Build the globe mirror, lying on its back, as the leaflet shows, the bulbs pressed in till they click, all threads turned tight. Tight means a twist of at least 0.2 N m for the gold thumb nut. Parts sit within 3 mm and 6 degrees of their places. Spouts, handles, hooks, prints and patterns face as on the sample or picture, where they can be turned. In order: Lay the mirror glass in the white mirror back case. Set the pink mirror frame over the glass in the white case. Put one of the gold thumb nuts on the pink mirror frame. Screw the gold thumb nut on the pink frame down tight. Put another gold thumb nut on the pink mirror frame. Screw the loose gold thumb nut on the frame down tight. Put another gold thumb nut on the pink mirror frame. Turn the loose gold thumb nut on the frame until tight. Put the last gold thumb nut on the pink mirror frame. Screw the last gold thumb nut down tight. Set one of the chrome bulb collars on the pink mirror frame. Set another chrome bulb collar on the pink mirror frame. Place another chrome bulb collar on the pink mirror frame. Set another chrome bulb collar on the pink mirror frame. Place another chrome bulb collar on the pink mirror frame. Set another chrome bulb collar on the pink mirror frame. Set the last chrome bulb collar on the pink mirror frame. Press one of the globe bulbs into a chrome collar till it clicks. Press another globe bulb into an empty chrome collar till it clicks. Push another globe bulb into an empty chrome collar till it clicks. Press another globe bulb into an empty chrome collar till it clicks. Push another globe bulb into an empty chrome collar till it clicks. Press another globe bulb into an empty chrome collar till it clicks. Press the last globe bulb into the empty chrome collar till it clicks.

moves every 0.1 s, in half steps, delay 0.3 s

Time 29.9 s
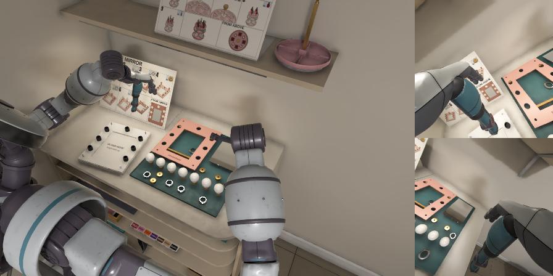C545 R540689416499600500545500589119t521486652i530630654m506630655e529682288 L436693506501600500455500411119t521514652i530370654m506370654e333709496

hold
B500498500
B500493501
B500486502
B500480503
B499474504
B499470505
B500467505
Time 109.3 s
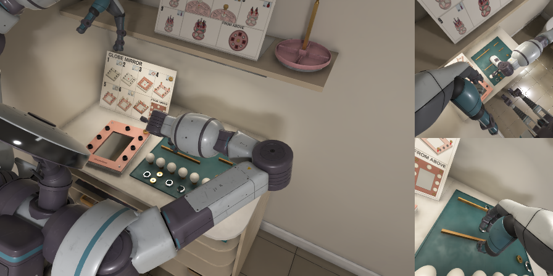C545 R479732472500600500566500575036t521530653i534586654m509586654e551659387 L419605470472574439445435447119t521514652i530370654m506370654e324605463

R583502439500482500500e544506367
R583506439498482500500e532508370
R578510441498484500500e524512376
R571508449500484500500e517512382
R561514455500482500500e510514396
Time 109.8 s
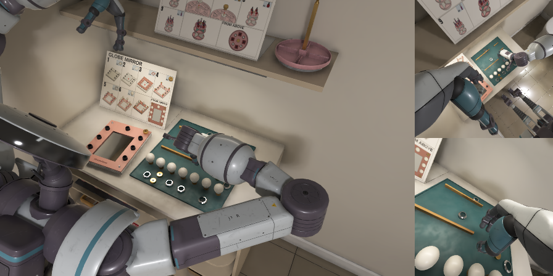C545 R502734455500600500552500585036t521530653i534586654m509586654e566661353 L419605470472574439445435447119t521514652i530370654m506370654e324606463

R549510467500482500500
R531514477500486500500
R517514487500490500500
R509510496500494500500
hold
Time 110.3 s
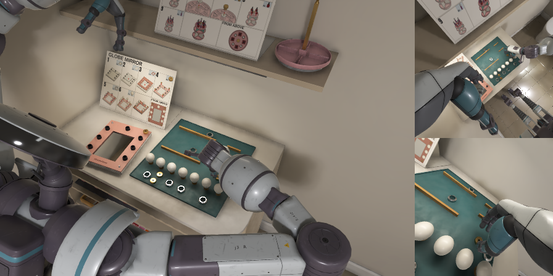C545 R518736443500600500538500593036t521530653i534586654m509586654e571664324 L419605470472574439445435447119t521514652i530370654m506370654e324606463

hold
hold
R496508501t500501500i500499500m500499500
R495518503498500500500t500500501m500501500
R495526505t500503500i499499500m500499500
R497528505t500501500
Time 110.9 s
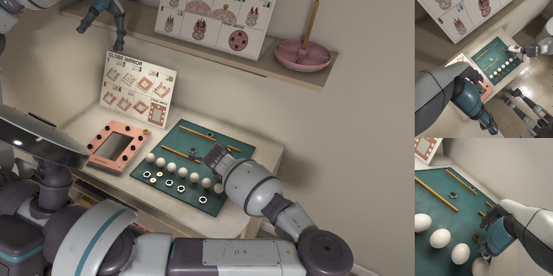C545 R520738442500600500534500594036t521530653i534586654m509586654e571666319 L419605470472574439445435447119t521514652i530370654m506370654e324605463

R499526502m500500501
R500522500t500504499i500499500m500499500
R500514498t500501500i501500500
R500508500t500504500i501496500m500495499
Rt500506500i500493500m500492500
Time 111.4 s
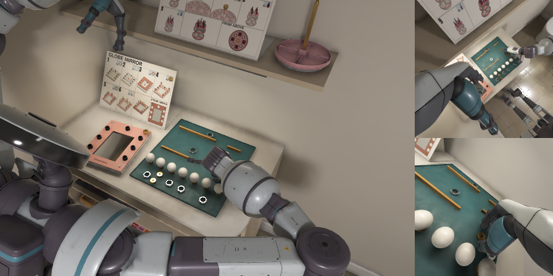C545 R519744443500600499534501594034t521531653i533585654m509585654e571668322 L419605470472574439445435447119t521514652i530370654m506370654e324605463

Rt500509500i500490500m500490500
Rt500503500i500496500m500496500
Rt500499500i499500500
Rt500503499i499499499m500499499
Rt501508498i499497499m500496499
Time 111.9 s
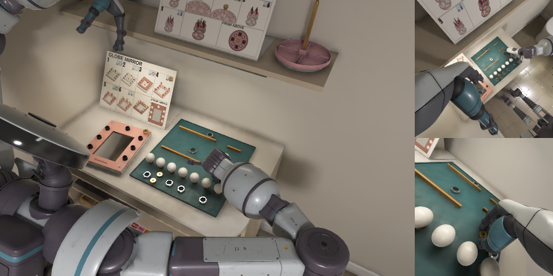C545 R519746443500600499534501594020t522538653i534579655m509578654e571668322 L419605470472574439445435447119t521514652i530370654m506370654e324605463

Rt501511497i500495499m500495498
hold
Rt500510497i499494498m499495498
R500492498
R498482500500498502500
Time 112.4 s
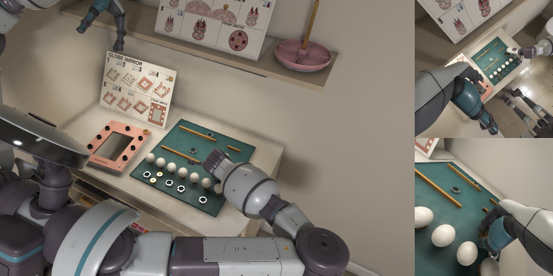C545 R519746443500600499534501594017t522540653i533578654m509576654e571668322 L419605470472574439445435447119t521514652i530370654m506370654e324605463

R489472507500486500500i499495499e501486496
R479468514500472500500e500480502
R458472527500466500500e499480529
R437482537500466500500e498488554
R422484549500466500500e496486573
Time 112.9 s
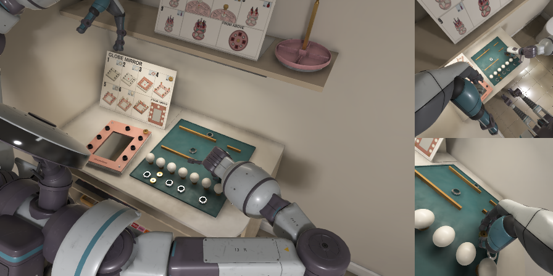C545 R518743443500600499530501595016t522540652i533577654m508576654e571667321 L419605470472574439445435447119t521514652i530370654m506370654e324605463

R415488553500466500500e491484587
R411490556500466502500e487486592
R411492556500466502500e484488591
R411492554500466500500e479492594
R411494554500466500500e473490596
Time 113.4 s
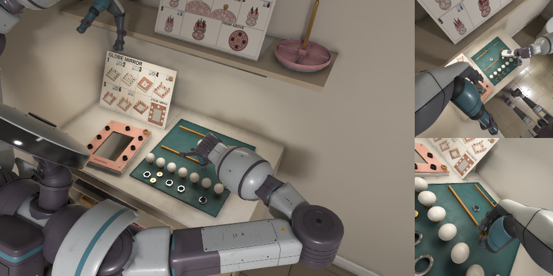C545 R501738454501600499499501600016t522541652i533577654m508576654e570663337 L419605470472574439445435447119t521514652i530370654m506370654e324605463

R411492556500466502500e472488590
R411494556500466502500e466490591
R411496554500466502500e461492591
R411494556500466502500e457496590
R411494556500466502500t499509498e453500589
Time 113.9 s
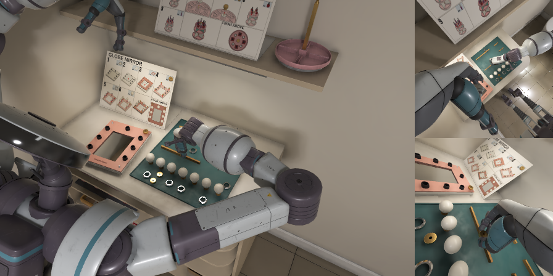C545 R477735469501600499467501594016t522541652i533577654m508576654e563659363 L419605470472574439445435447119t521514652i530370654m506370654e324605463

R411496554500466500500e448504588
R411494554502466500500e443506585
R411496554502466501500e440510581
R411498554500466502500e436518581
R411498556500466502500e432528580
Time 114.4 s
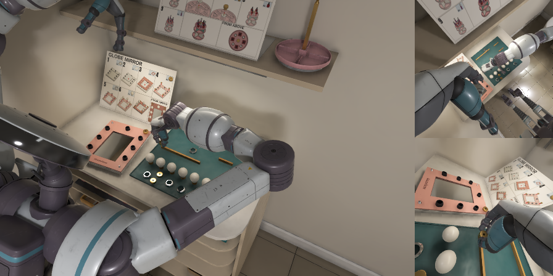C545 R453734484501600499439501579016t522540653i533577654m508576654e551658388 L419605470472574439445435447119t521514652i530370654m506370654e324606463

R412496558500466500500e428528574
R411498556502466500500e420532574
R411496554502466500500e417532569
R411500554500466500500e408534567
R411498556500466502500e398532568
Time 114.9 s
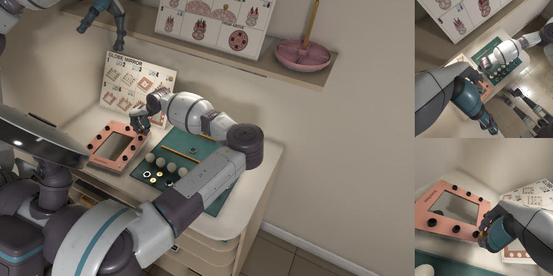C545 R428734500500600499417501555015t521541653i533577654m508576654e532663410 L419605470472574439445435447119t521514652i530370654m506370654e324605463

R411500556502466501500e394530560
R416504551502468500500e388528556
R422502549502468500500e383524551
R434506540502466500500e392522538
R448510532502466500500e400518530
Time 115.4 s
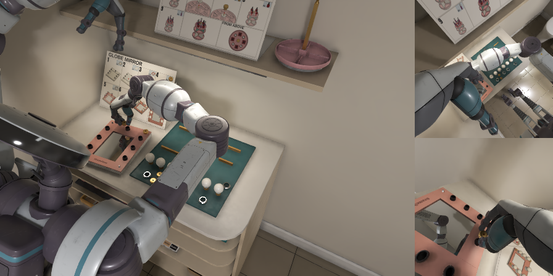C545 R404733515500600499403500526015t521541653i533577654m508576654e506672429 L419605470472574439445435447119t521514652i530370654m506370654e324605463

R467512523502472500500
R481514513500478500500
R491506506
R498502500502496500500
Rt500507498
